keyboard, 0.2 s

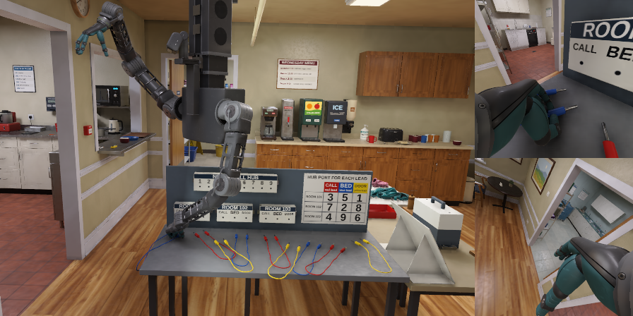R -650 -143 1640, 0 100 0, -71 0 -71, 96, tips 15 -12 123, 21 106 124, 4 106 125, -13 107 122. L -304 814 1820, 24 86 44, 88 0 -48, 1, tips 18 -35 105, 18 -60 107, 6 -43 64, -10 -41 57. Base. Camera 812, 0 19 98, 100 -3 0

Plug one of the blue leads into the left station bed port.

L> r8 s1 x1 index 1 1 0 middle 0 -1 -1
